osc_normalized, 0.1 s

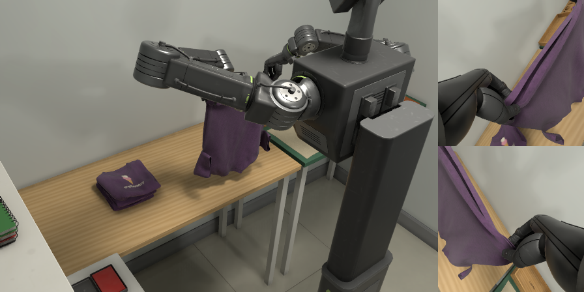R 468 -123 409, -1 0 -100, 92 38 -1, 0, tips 14 37 103, 17 49 106, 3 47 105, -10 41 102, -23 43 92. L 468 126 409, -1 0 -100, -93 37 1, 0, tips 13 -34 103, 16 -46 105, 3 -45 104, -10 -42 103, -23 -44 92. Base. Camera -574 901 1181, 64 -49 -59, -59 -81 3

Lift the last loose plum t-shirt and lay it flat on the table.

[-0.018, 0.000, 0.007, 0.000, -0.005, 0.000, 1.00, 0.000, 0.000, 0.000, 0.000, 0.000, 0.000, 0.000, 0.000, 0.000, 0.000, 0.000, 0.000, 0.000, 0.000, 0.000, -0.018, 0.000, 0.007, 0.000, -0.005, 0.000, 1.00, 0.000, 0.000, 0.000, 0.000, 0.000, 0.000, 0.000, 0.000, 0.000, 0.000, 0.000, 0.000, 0.000, 0.000, 0.000, -0.140, 0.000, 0.000]
